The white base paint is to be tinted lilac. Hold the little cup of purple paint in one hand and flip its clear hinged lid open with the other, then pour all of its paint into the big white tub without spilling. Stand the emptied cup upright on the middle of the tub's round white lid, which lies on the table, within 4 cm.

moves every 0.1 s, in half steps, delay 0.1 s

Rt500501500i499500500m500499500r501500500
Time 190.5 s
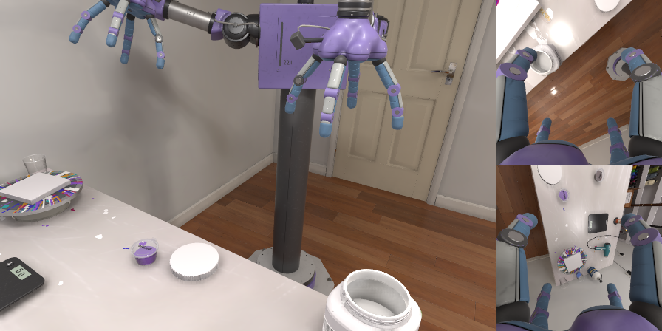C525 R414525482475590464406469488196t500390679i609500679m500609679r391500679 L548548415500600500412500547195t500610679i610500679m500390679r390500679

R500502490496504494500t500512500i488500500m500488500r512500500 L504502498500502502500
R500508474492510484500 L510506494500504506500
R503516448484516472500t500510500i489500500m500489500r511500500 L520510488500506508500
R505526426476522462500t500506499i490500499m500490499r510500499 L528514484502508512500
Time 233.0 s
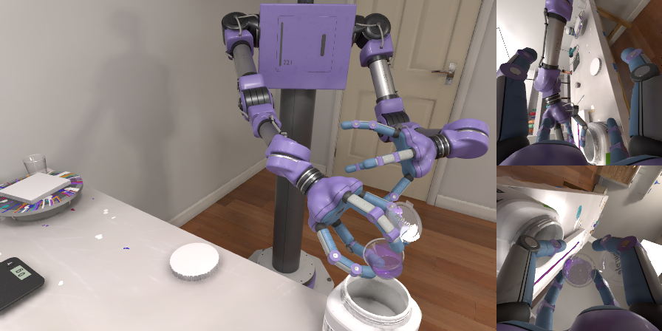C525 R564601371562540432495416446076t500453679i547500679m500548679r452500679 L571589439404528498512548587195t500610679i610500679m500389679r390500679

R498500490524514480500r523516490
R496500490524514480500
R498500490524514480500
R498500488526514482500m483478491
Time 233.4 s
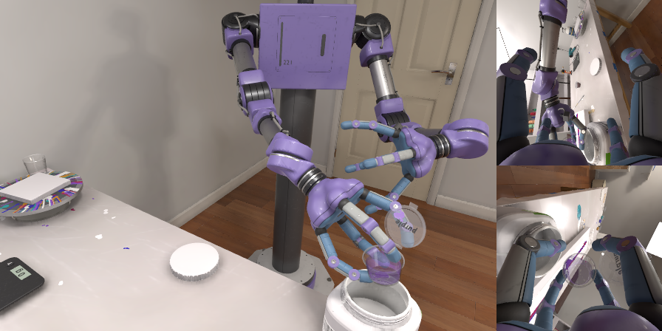C525 R564602369561543433477429433076t500453679i547500679m500548679r453500679 L571589439404528498512548587195t500610679i610500679m500389679r390500679

R496496490526516484500
R494494492526516484500
R494496496524516482500
R492494496524516482500
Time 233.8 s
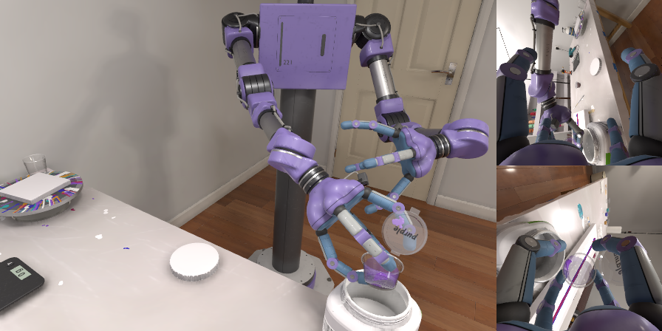C525 R563601367559548435460447425076t500453679i547500679m500548679r453500679 L571589439404528498512548587195t500610679i610500679m500389679r390500679

R486494502524516482500
R474488508524514482500
R458494519526512480500
R440496529526512478500
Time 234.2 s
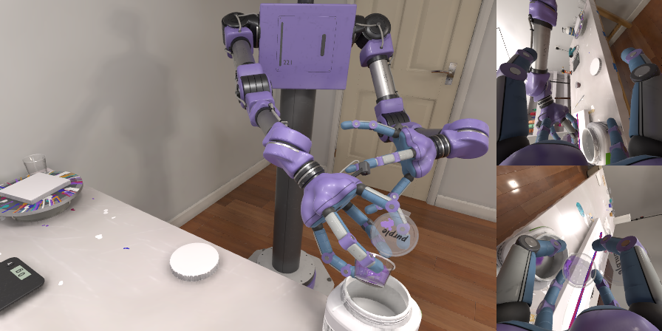C525 R559599368559551437446467423076t500453679i547500679m500548679r453500679 L571589439404528498512548587195t500610679i610500679m500389679r390500679

R425504541524512478500r523517491
R415508549522512480500
R413512555520510480500
R413514555518508482500
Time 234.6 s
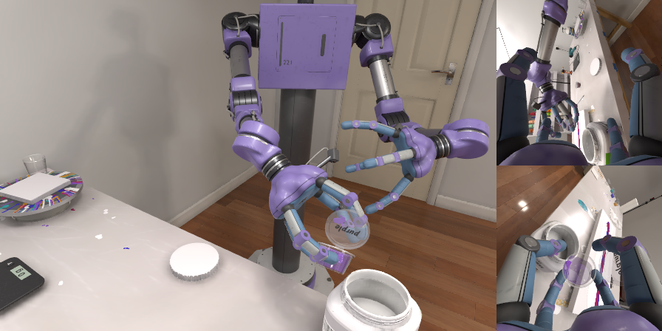C525 R542600377561553441435490425076t500453679i547500679m500548679r453500679 L571589439404528498512548587195t500610679i610500679m500389679r390500679

R411516555518508484500
R411516555518506484500
R413520555516506484500m483477490
R413522555516506486500
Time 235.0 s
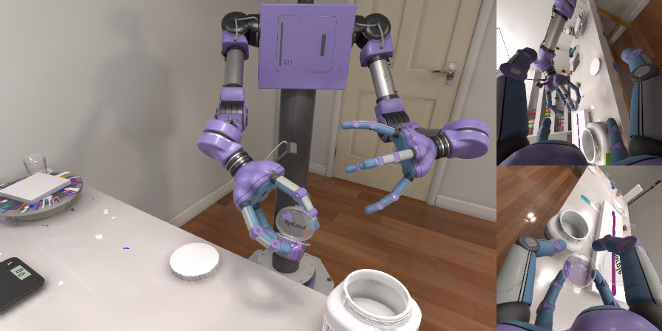C525 R524603389563554444430508429076t500453679i547500679m500548679r453500679 L571589439404528498512548587195t500610679i610500679m500389679r390500679

R413522555516506486500
R413522553516506486500
R413526553514508486500
R413528555514508486500
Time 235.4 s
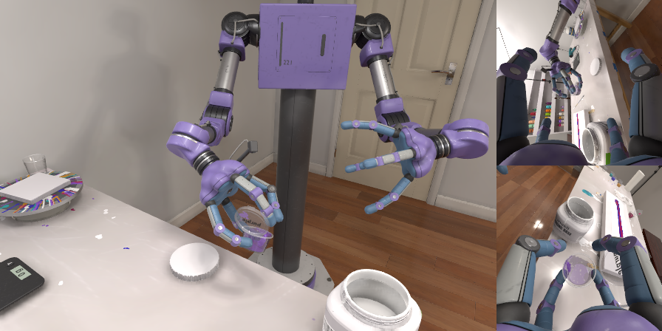C525 R506608401565554447428523435075t500453679i547500679m500547679r452500679 L571589439404528498512548587195t500610679i610500679m500389679r390500679

R415532555516506484500
R415532553516506484500
R415536551516508486500
R417538553518508486500
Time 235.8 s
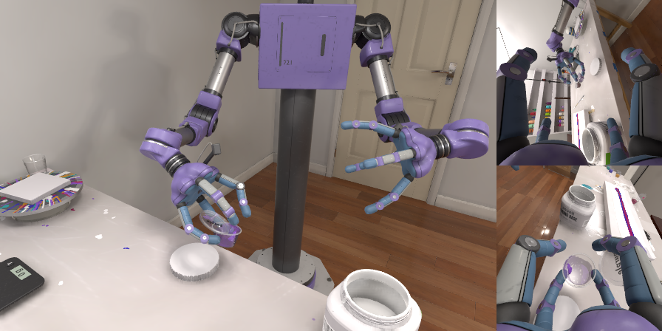C525 R488615412568552449427538442075t500453679i547500679m500547679r452500679 L571589439404528498512548587195t500610679i610500679m500389679r390500679

R423542549518508484500
R429544545518508484500m482477490
R440546537518508484500
R458542525516508486500
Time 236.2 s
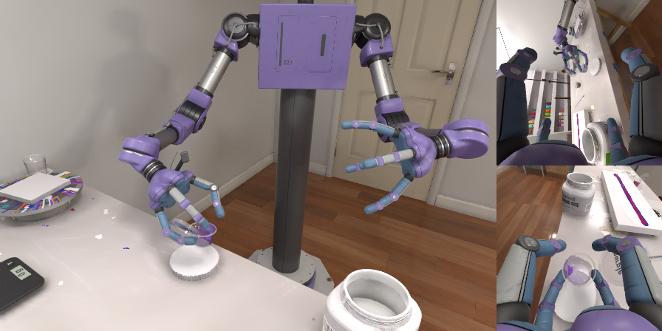C525 R472624423571551451429553453075t500453679i547500679m500547679r452500679 L571589439404528498512548587195t500610679i610500679m500389679r390500679

R476534514512506490500
R488522506508504494500
R494514502
hold
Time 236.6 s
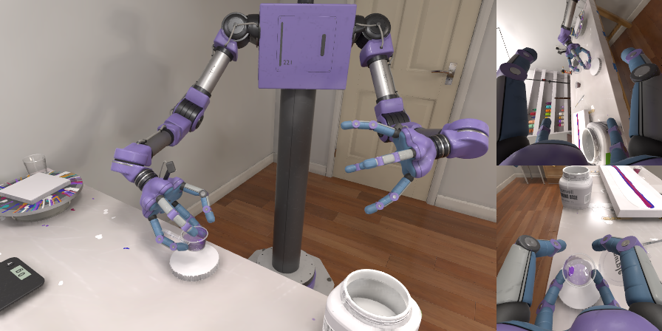C525 R467630425572550452432561460076t500453679i547500679m500547679r452500679 L571589439404528498512548587195t500610679i610500679m500389679r390500679

hold
hold
Rr524518490
hold
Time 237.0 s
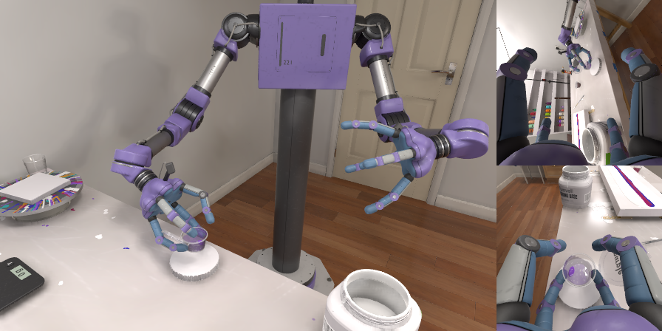C525 R467630425572550452431561460076t500453679i547500679m500548679r452500679 L571589439404528498512548587195t500610679i610500679m500389679r390500679

hold
R500508500
R500516500
R500526500
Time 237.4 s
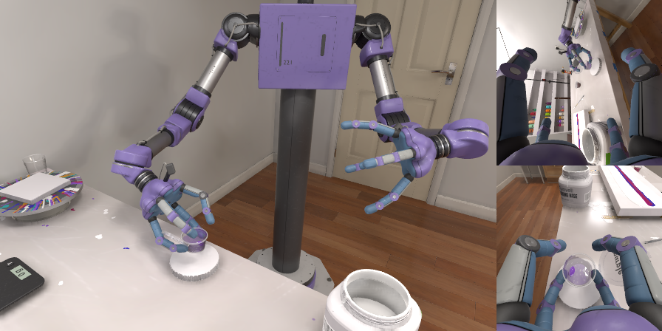C525 R467632425572550453431561460076t500453679i547500679m500548679r452500679 L571589439404528498512548587195t500610679i610500679m500389679r390500679

R500532500
R500532500
R500526500
R500518500
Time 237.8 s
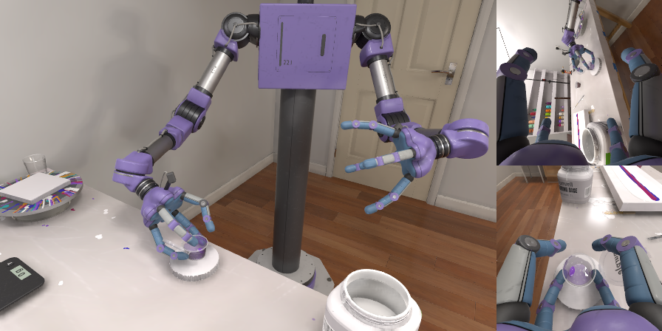C525 R467638425572550453432561460076t500453679i547500679m500548679r452500679 L571589439404528498512548587195t500610679i610500679m500389679r390500679

R500512500
R500508500
hold
hold
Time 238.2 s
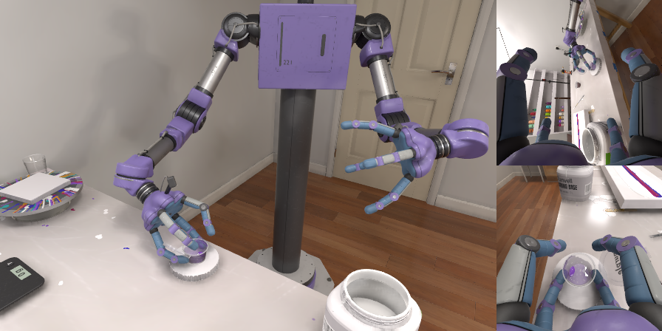C525 R467640425572550453431561460075t500453679i547500679m500547679r452500679 L571589439404528498512548587195t500610679i610500679m500389679r390500679

hold
Rt500498500i503500500m482479491r522518490
Rt500492500i508500500m482486492r515518492
Rm482487492r514518492
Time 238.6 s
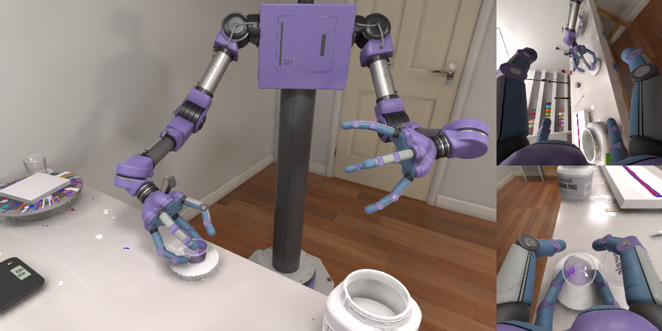C525 R467640425572550452431561460077t500452679i548500679m500548679r452500679 L571589439404528498512548587195t500610679i610500679m500389679r390500679

R500500500m482488493r513517492
Rm483488494r513516493
Rm484489495r513515494
Rt500498500i502500500m485491495r511514495
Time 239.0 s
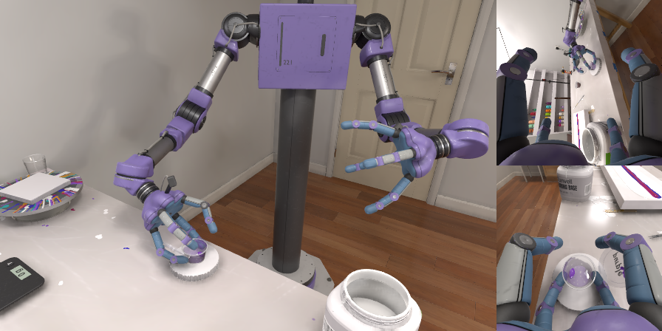C525 R467640425572550452431561460086t500445679i555500679m498551677r449503677 L571589439404528498512548587195t500610679i610500679m500389679r390500679

R498500502t500494500i507500500m486497496r505514496
R498498502t500494500m486499497r503513497
R500496502m488499498r503512498
R500494500m489498498r502511498
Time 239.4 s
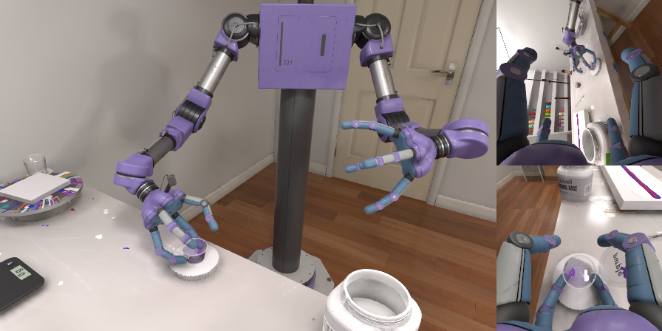C525 R467639425572550452431561460097t500439679i561500679m490555676r446510676 L571589439404528498512548587195t500610679i610500679m500389679r390500679

R500492500m501503501r497498501
R500494500m513508503r491487503
R492494504m515508503r491485503
R482492512m511506502r493489502
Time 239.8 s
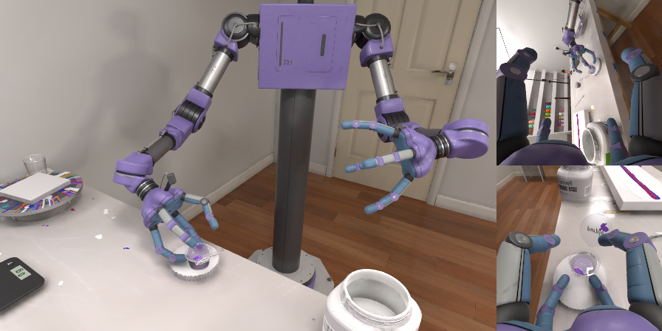C525 R467638425572550452431561460100t500439679i562500679m492558677r443507677 L571589439404528498512548587195t500610679i610500679m500389679r390500679

R466486524m505503501
R452476531502500502500
R444456537508500510500
R440436539514500520500
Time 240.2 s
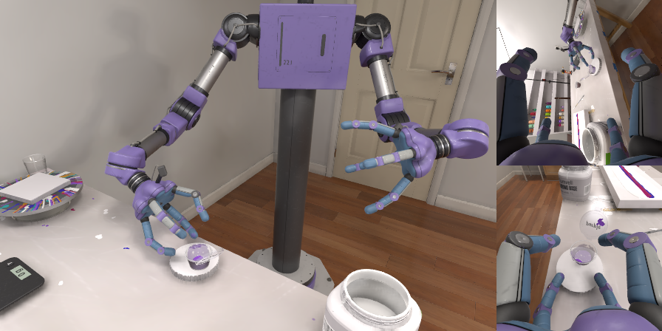C525 R458634431571552453430560461104t500439679i562500679m500562679r439500679 L571589439404528498512548587195t500610679i610500679m500389679r390500679

R442420537516498524500
R448412533516498522500
R458414525514498518500
R468422520510500514500
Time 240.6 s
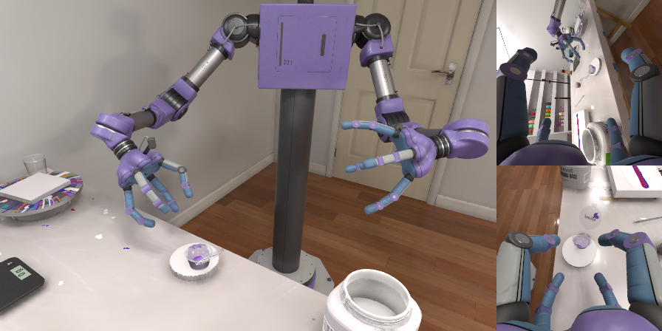C525 R447617439561568459421552467104t500439679i562500679m500562679r439500679 L571589439404528498512548587195t500610679i610500679m500389679r390500679

R478438514508500510500
R484456510506498508500
R492474506
hold
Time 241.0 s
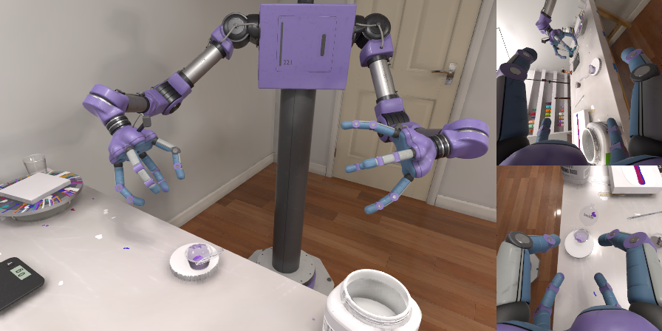C525 R442606442556574463417547469104t500439679i562500679m500562679r439500679 L571589439404528498512548587195t500610679i610500679m500389679r390500679

R500498500
hold
hold
hold
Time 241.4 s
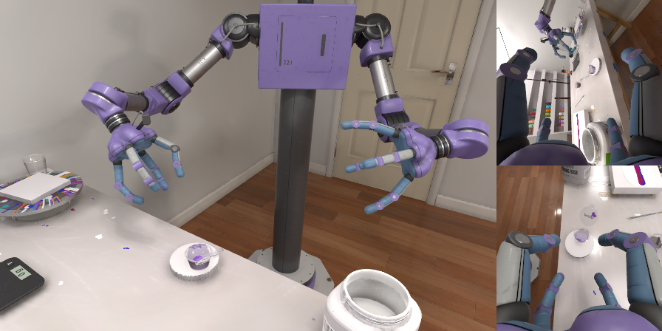C525 R442605442556574463417547469104t500439679i562500679m500562679r439500679 L571589439404528498512548587195t500610679i610500679m500389679r390500679

hold
hold
hold
hold
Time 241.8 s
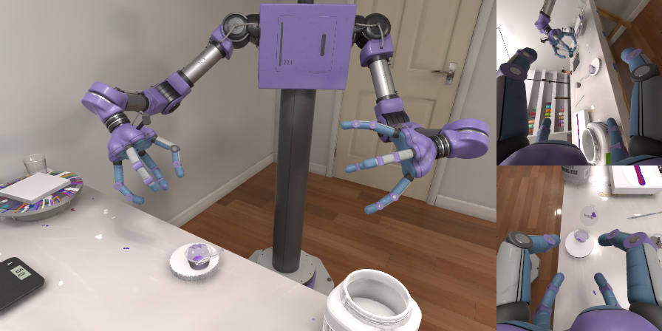C525 R442605442556574463417547469104t500439679i562500679m500562679r439500679 L571589439404528498512548587195t500610679i610500679m500389679r390500679

hold
hold
hold
hold
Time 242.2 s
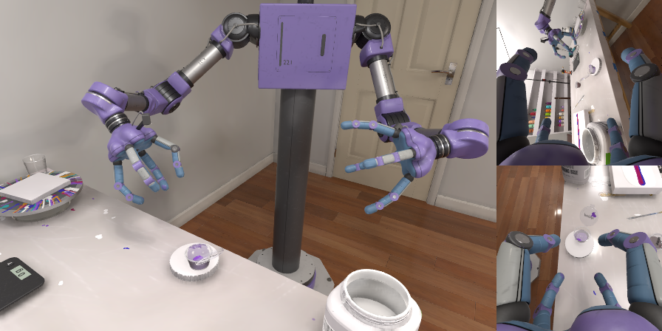C525 R442605442556574463417547469104t500439679i562500679m500562679r439500679 L571589439404528498512548587195t500610679i610500679m500389679r390500679

hold
hold
hold
hold
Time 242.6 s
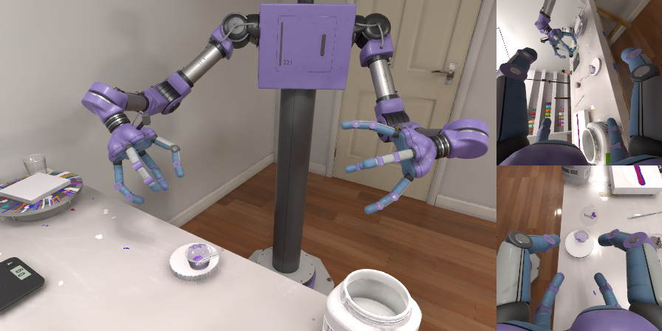C525 R442605442556574463417547469104t500439679i562500679m500562679r439500679 L571589439404528498512548587195t500610679i610500679m500389679r390500679

done
